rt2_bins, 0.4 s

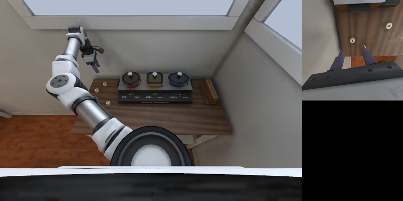R 816 375 978, 1 -1 -100, -98 -19 -1, 52. Base. Head 0 57. Camera 240 0 1454, 54 0 -84, 0 -100 0

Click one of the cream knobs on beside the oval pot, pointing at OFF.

0 129 136 79 127 129 217 135 128 128 128 128 128
